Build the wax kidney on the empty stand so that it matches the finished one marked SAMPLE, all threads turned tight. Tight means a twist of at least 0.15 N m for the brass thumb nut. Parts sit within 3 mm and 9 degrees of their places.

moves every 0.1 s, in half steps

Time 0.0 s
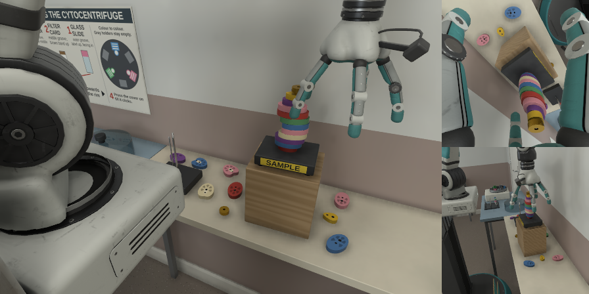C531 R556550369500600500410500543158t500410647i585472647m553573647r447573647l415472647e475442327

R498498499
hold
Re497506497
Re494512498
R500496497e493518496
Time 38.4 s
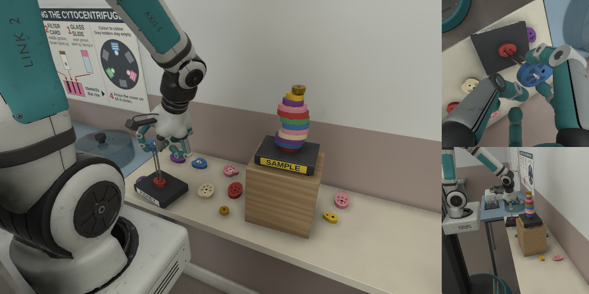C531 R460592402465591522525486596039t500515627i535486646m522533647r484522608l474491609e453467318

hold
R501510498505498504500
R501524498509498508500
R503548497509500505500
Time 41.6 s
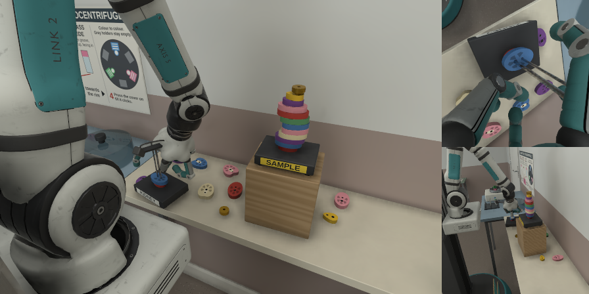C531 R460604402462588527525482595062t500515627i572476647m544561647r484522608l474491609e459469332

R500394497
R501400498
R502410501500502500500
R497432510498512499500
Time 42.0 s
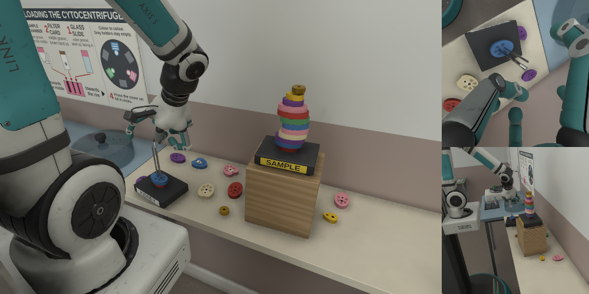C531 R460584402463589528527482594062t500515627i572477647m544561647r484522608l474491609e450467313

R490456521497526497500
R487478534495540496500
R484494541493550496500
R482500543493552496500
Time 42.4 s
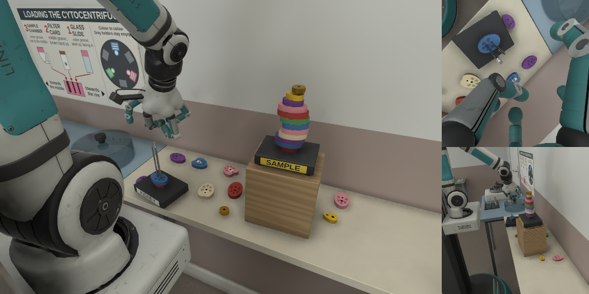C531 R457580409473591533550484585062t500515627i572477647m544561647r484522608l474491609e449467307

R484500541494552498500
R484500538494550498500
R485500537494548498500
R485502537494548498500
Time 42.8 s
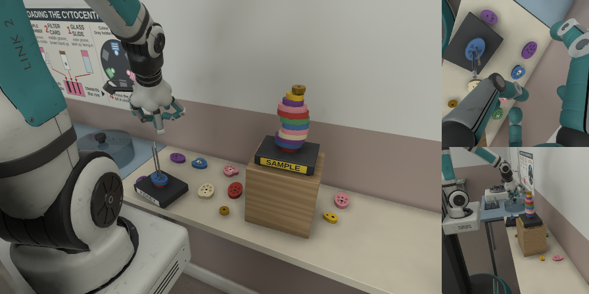C531 R454580419490593535580486559062t500515627i572477647m544561647r484522608l474491609e451467311

R485504540494550500500
R485506540494550500500
R487518541492554501500
R488532542490558502500
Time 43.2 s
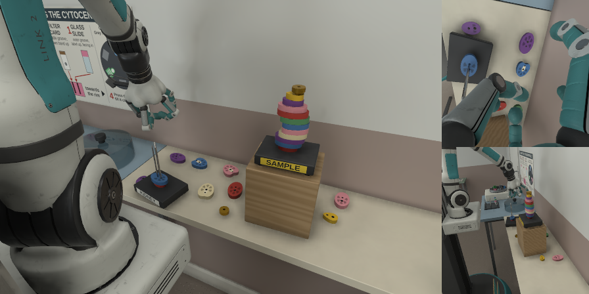C531 R450584428503595530596489525062t500515627i572477647m544561647r484522608l474491609e451467322

R490550544489560504500
R492570540488560505500
R499588536488556505500
R502596528489550507500
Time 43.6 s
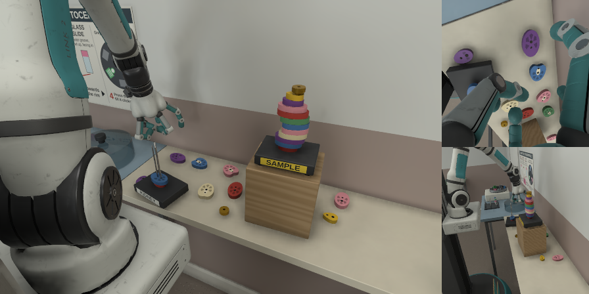C531 R449597436510598519599492488062t500515627i572477647m544561647r484522608l474491609e449472345

R505592519491540508500
R505578512495526506500
R505562504499514504500
R503542500500508503500
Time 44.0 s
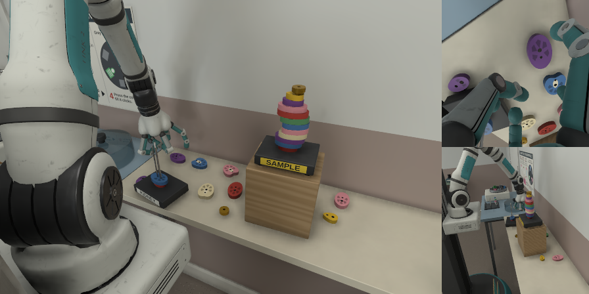C531 R450615439509599512594495467062t500515627i572477647m544561647r484522608l474491609e449480361

R501524498
R501508498
hold
hold
R500498497
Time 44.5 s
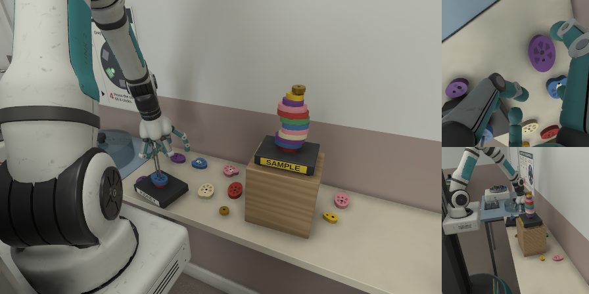C531 R450619439509599512594496466062t500515627i572477647m544561647r484522608l474491609e449481363

hold
hold
R501498496
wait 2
R500510497
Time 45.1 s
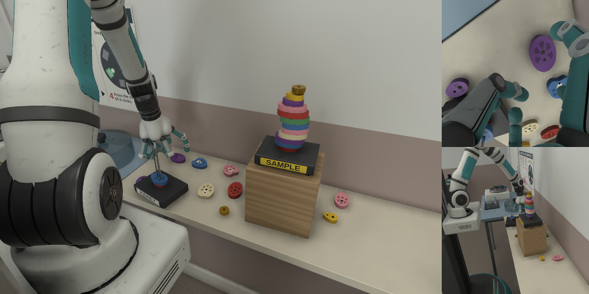C531 R450619439509599512594496466062t500515627i572477647m544561647r484522608l474491609e449481363

R498524499
R500538500
R501542498
R501532498
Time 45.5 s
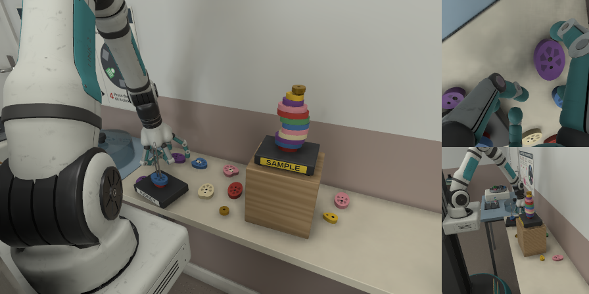C531 R450626439509599512594495466062t500515627i572477647m544561647r484522608l474491609e448485368

R501518498
R500508497
hold
hold
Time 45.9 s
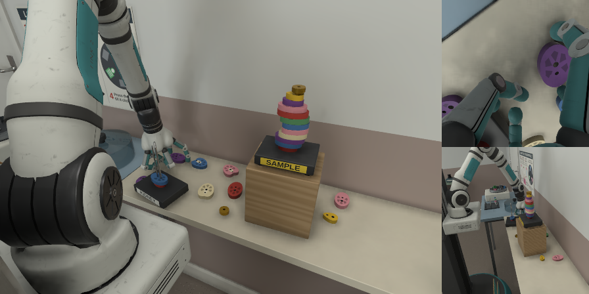C531 R450629439509599512594496466062t500515627i572477647m544561647r484522608l474491609e448486370

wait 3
R504496498
hold
R501498498
hold
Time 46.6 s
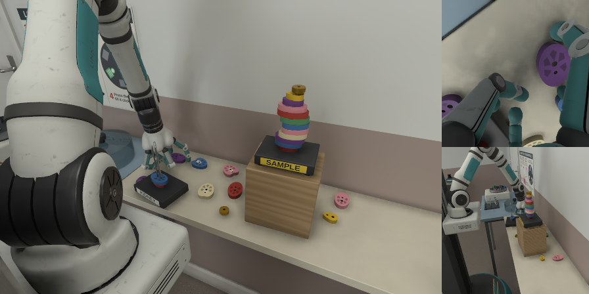C531 R450629439509599512594496466062t500515627i572477647m544561647r484522608l474491609e448486370

hold
Ri494502501m496494501
Ri492503501m495493501
Rm495493501
Ri494502500m497495500
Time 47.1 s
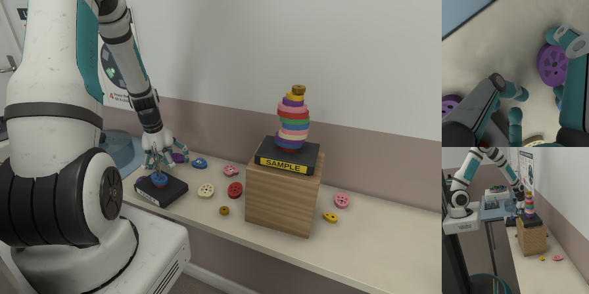C531 R450629439509599512594496466058t500515627i567479648m540556647r484522608l474491609e448486370

Rm497496500
Ri495502500m497496500
Ri494503500m497495500
Ri493504500m498494500
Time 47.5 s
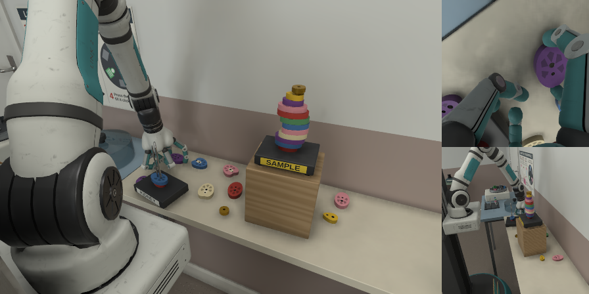C531 R450629439509599512594496466055t500515627i562479647m537553647r484522608l474491609e448486370

Ri493505500m500493500
Ri494507500m501492500
hold
hold
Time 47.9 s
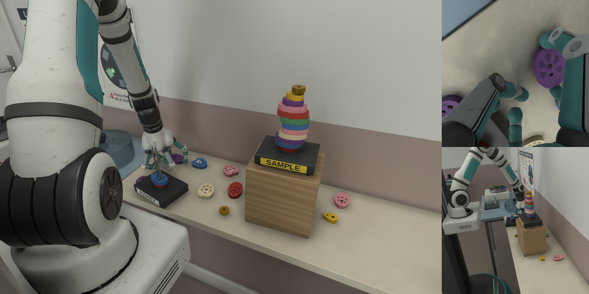C531 R450629439509599512594496466055t500515627i559479647m536552647r484522608l474491609e448486370

R501480498
R501462498
R501458496
R501466496
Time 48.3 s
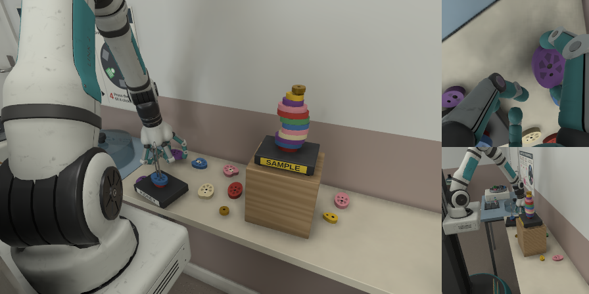C531 R450623439509599512594496466055t500515627i559479647m536552647r484522608l474491609e449483366

R501480498
hold
hold
hold
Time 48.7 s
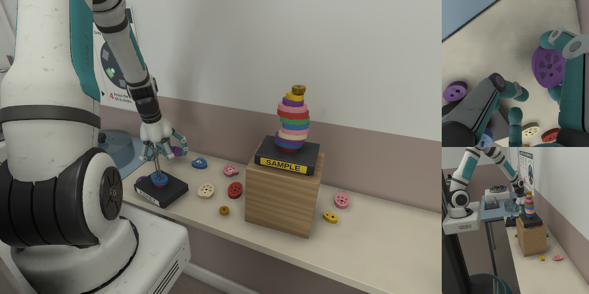C531 R450621439509599512594496466055t500515627i559479647m536552647r484522608l474491609e449482365

R500482497500494500500
R503464497500484500500
R505452497500462500500
R507448495500442500500
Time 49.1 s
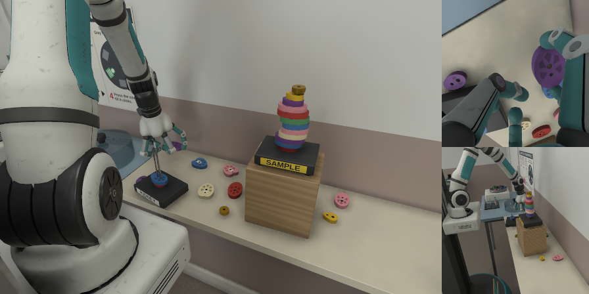C531 R450615439507599513598495480055t500515627i559479647m536552647r484522608l474491609e449479360

R508452494500430500500
R509460492500424500500
R509464489500422500500
R510464485502422501500
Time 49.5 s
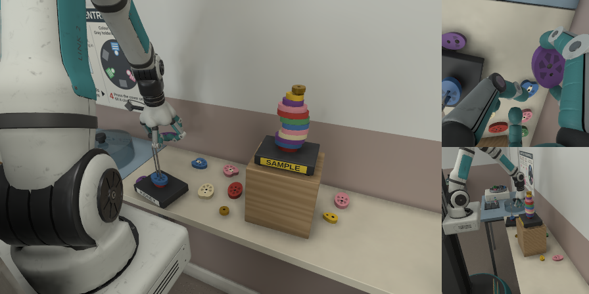C531 R452606438499599515594495534055t500515627i559479647m536552647r484522608l474491609e452475353

R511462481503422500500
R511462475501420498500
R509460474500418500500
R510458472500414500500
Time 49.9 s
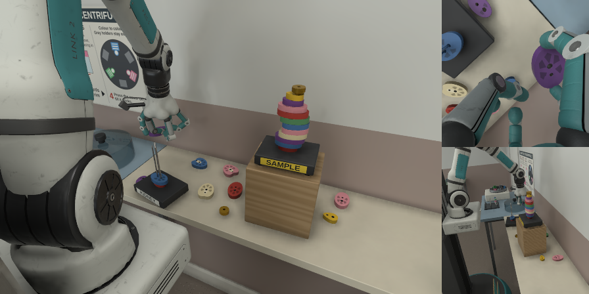C531 R453599434492599514565495576055t500515627i559479647m536552647r484522608l474491609e454472346

R514458470500412500500
R514458468500410500500
R513458469499410502500
R512460471499410502500
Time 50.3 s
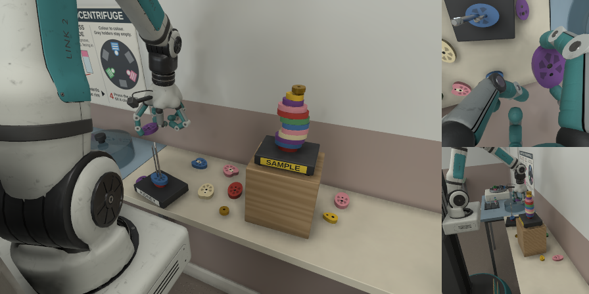C531 R456589427484599505497495600055t500515627i559479647m536552647r484522608l474491609e455470340

R512462471500410500500
R512466471500416500500
R512466473500422500500
R512470473499426502500
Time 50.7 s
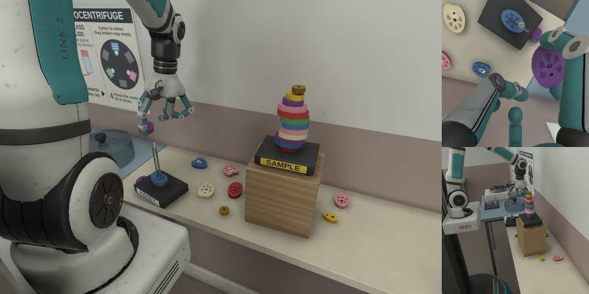C531 R458583421484599496444495583055t500515627i559479647m536552647r484522608l474491609e455470337

R512476473499428502500
R509488476500438500500
R508502481500450500500
R505514488500468500500
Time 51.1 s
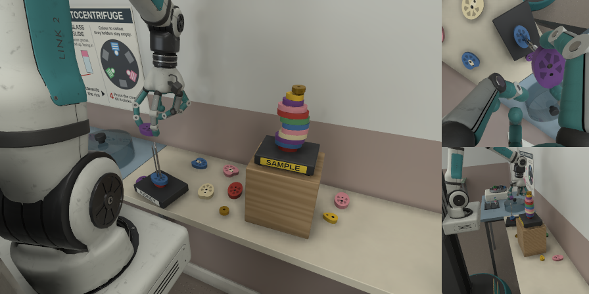C531 R460579416488599488410494543055t500515627i559479647m536552647r484522608l474491609e455469335

R504518493500486500500
R501512496500496500500
hold
hold
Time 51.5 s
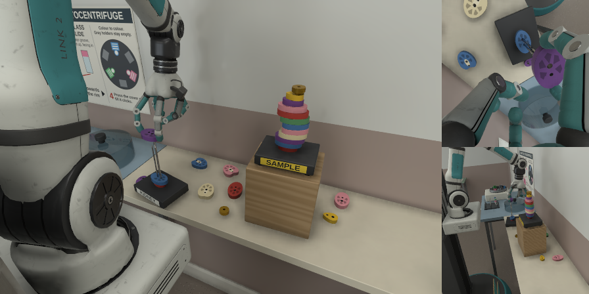C531 R461582415489598487407494536055t500515627i559479647m536552647r484522608l474491609e455469336

R503498497
R503500497
R501508498
R501514498
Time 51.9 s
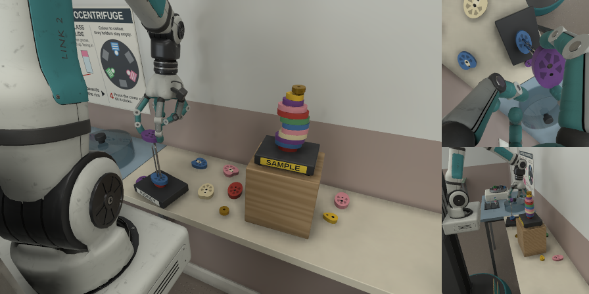C531 R461584415489598487407494537055t500515627i559479647m536552647r484522608l474491609e455470337

R501514498
R501512498
R501510498
R501508496
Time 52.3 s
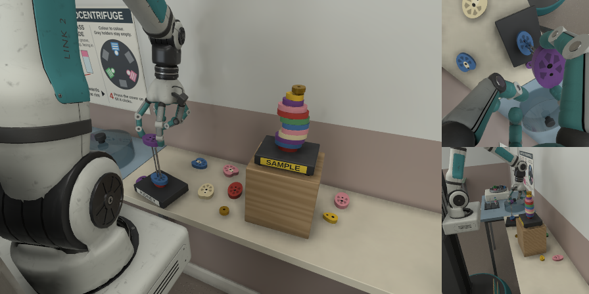C531 R461587416489598487407494537055t500515627i559479647m536552647r484522608l474491609e455470339

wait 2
R501498498
hold
R501500498
R501506498
R500512497
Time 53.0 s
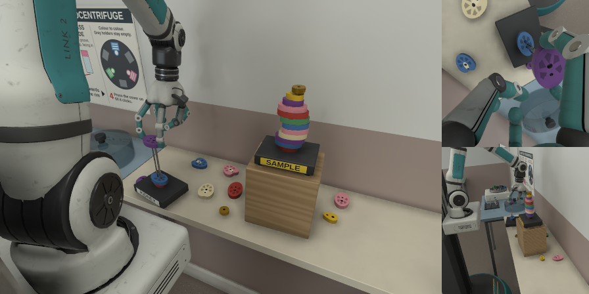C531 R461588416489598487407494537055t500515627i559479647m536552647r484522608l474491609e455470339

R500516497
R503514497
R503508497
hold
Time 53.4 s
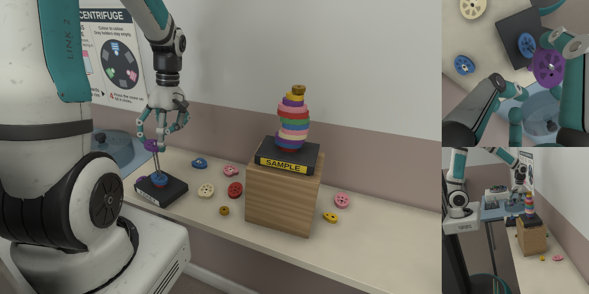C531 R461591416489598487407494537055t500515627i559479647m536552647r484522608l474491609e456471341

hold
hold
R500516497502500501500
R500538497
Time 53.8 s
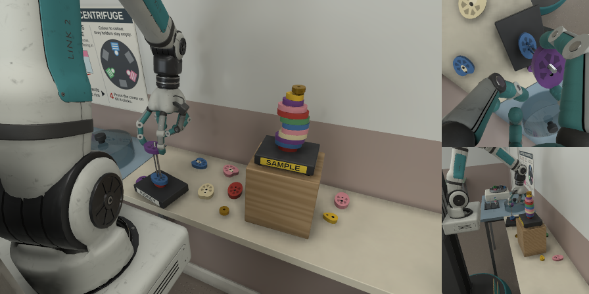C531 R461593415488598487407494536055t500515627i559479647m536552647r484522608l474491609e456471342

R501564496500502503500
R501580498
R501580498
R500570497
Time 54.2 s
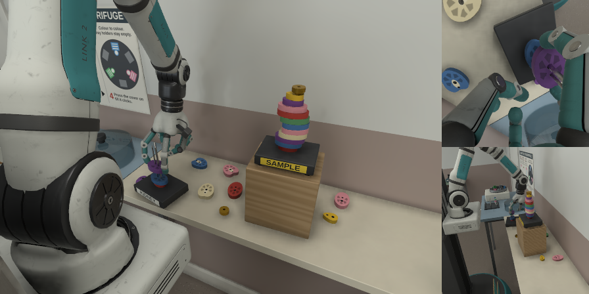C531 R461610416487598487407493537055t500515627i559479647m536552647r484522608l474491609e457475352

R500550497
R501530498
R501512498
hold
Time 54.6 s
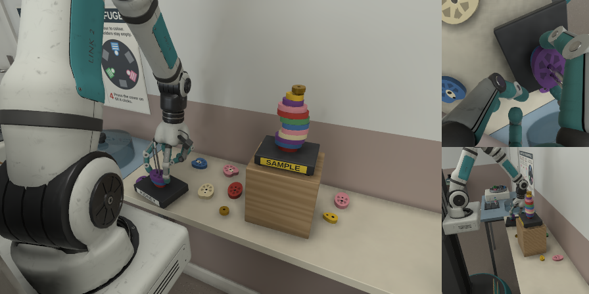C531 R461616415487598487407493537055t500515627i559479647m536552647r484522608l474491609e458478357

hold
Ri507498500m504505500
Ri508497499m505507499
Ri508498499
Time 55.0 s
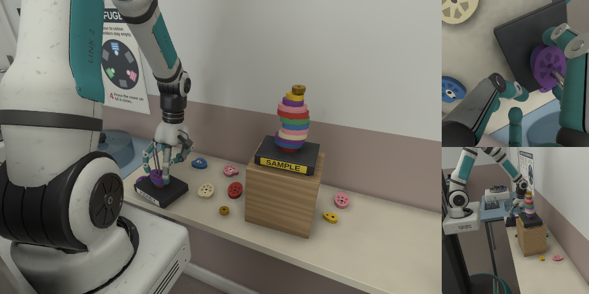C531 R461616415487598487407493537058t500515627i564477647m539557647r484522608l474491609e458478357

Ri508498499m505506499
Ri505499500m503503500
Ri504500500m503502500
Ri504500500m502502500
Rm502502500
Rm502502500
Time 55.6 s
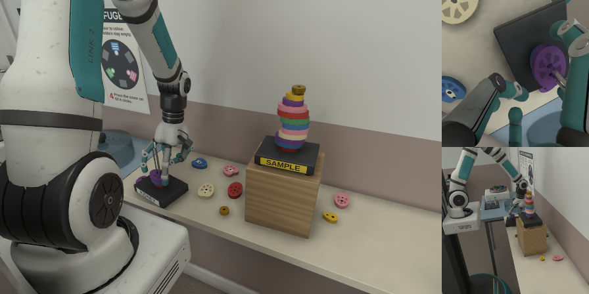C531 R461616415487598487407493537063t500515627i572476647m544562647r484522608l474491609e458478357

hold
Ri501500500
hold
R501496496
R501482496
R501462498
R501434498
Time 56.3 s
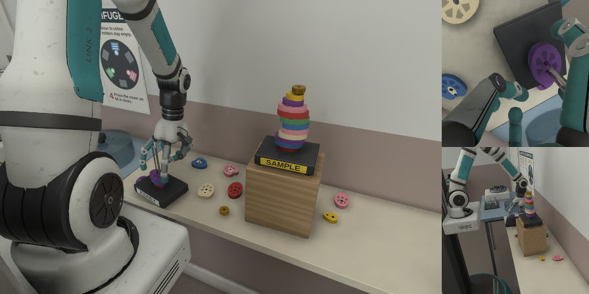C531 R461612415487598487407493537064t500515627i574476647m545563647r484522608l474491609e458476354

R501412498
R501400498
R500400497
R500410497
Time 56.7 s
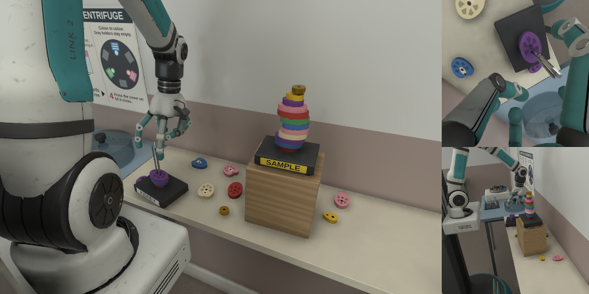C531 R461592415487598488407493537064t500515627i574476647m545563647r484522608l474491609e456471341

R501426498
R501450498
R501468498
R500484497
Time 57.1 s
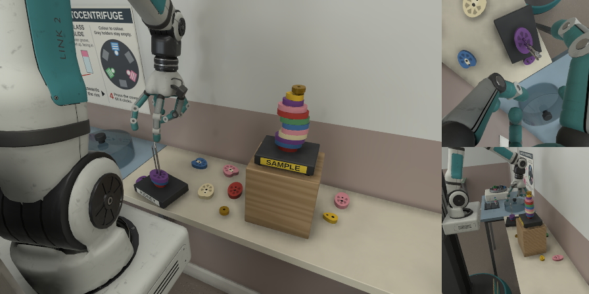C531 R461580415487598487407493537064t500515627i574476647m545563647r484522608l474491609e455469335

hold
hold
hold
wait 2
Rt500487511i502500500m501501500r498503511l497499511
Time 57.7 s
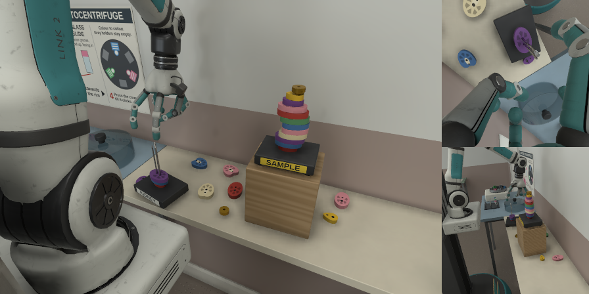C531 R461580415487598487407493537064t500515627i574476647m545563647r484522608l474491609e455469335

Rt500457524i506498500m504505500r488516531l481494530
Rt500420523i509497500m506508500r473537537l456486536
Rt500416509i509497500m506508500r467545525l448483525
Rt500442497i506498500r477532509l463488509
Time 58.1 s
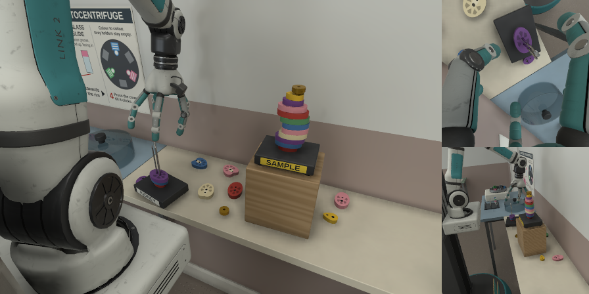C531 R461580415487598487407493537110t500455654i582473647m550570647r466547645l445482645e455469335

Rt500470493r487518499l480494499
hold
Rl496499499
hold
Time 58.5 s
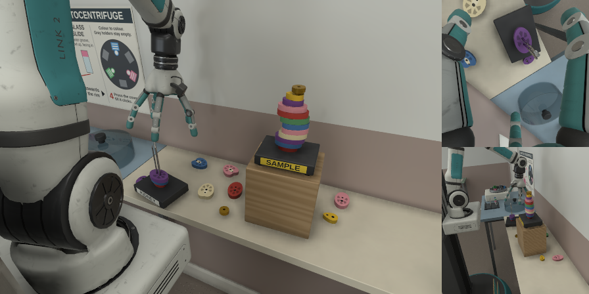C531 R461580415487598487407493537158t500411647i586472647m553573647r447573647l415473647e455469335

Rt500501500l500500499
R511498499501498498500t500507500i496501500m498497500r502497500l504501500
R527500502t500510500i493502500m496494500r504494500l507502500
R538506501501496498500t500511500i491503500m494492500r506492500l509503500
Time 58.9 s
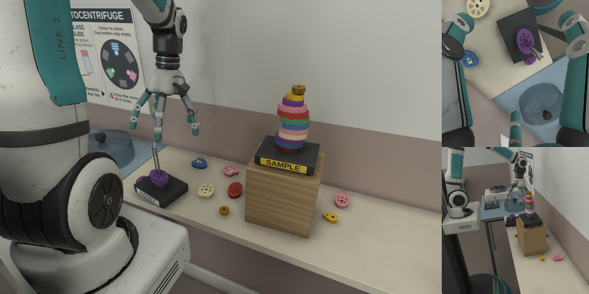C531 R463580416488599488407493536154t500417647i582473647m550570647r450569647l419474647e455469336

R544510498501494498500t500508500i490503500m494492500r506492500l510503500
R542514496504492498500t500506500i490503500m494492500r506492500l510503500
R536518494505492497500t500505500i490503500m494492500r506492500l510503500
R532522490504490495500t500504500i490503500m494491500r506491500l510503500
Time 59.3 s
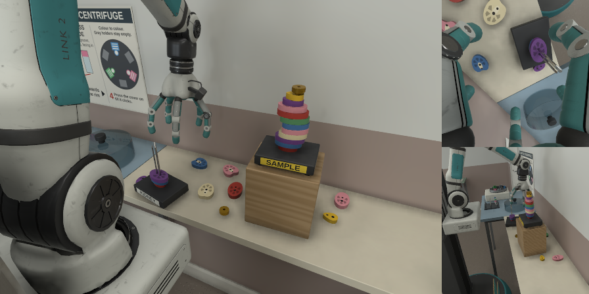C531 R471583416490599489405494532133t500426647i571477647m544560647r456560647l430477647e457470337

R529522490504490495500t500505500i490504500m494491500r506491500l511504500
R525522489504488498500t500506500i490504500m494491500r506491500l511504500
R522524487504488498500t500507500i490504500m493491500r507491500l511504500
R520526485504488495500t500508500i489503500m493491500r507491500l511503500
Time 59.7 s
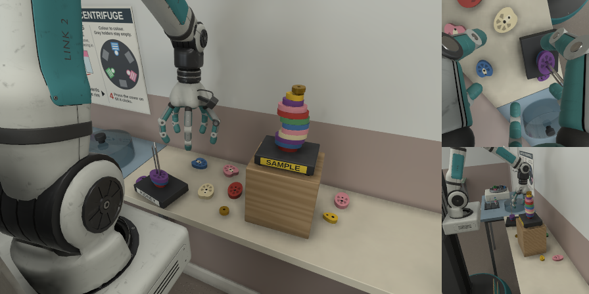C531 R477589414493599491403495523108t500434647i557482647m535548647r465548647l444482647e458470338

R519526487504488495500t500508500i489503500m493491500r507491500l511503500
R516526487504488498500t500509500i489503500m493491500r507491500l511503500
R514526486504488498500t500508500i490503500m494491500r506491500l505502500
R513526485504488498500t500509500i495502500m497495500r503496500l505502500
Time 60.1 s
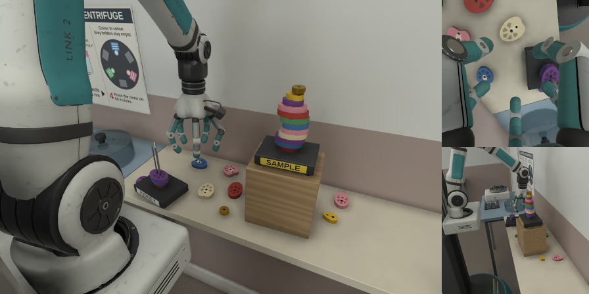C531 R481595411496600493401497514083t500445647i544485647m527538647r473538647l456485647e459470339

R513528485504488498500t500510500i496502500m498497500r502497500l504501500
R513528485504488498500l503501500
R512528486504488498500t500506500
R512526486505488497500t500503499i496501499m497497499r503496499l504501499
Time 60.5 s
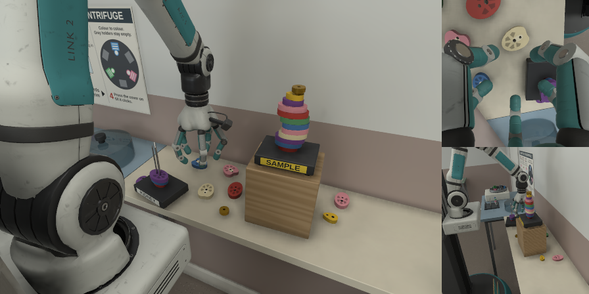C531 R483601409497600496400497504072t500455647i541487647m525535647r475535647l459487647e460471340

R511528483505488497500t500507498i490503497m494492497r506491497l510503497
R511528483504488498500t500502500i500499500m500500499r500500499l499500500
R510530485504488498500i503499501m502502501r498503501l497499501
R510536488504490498500
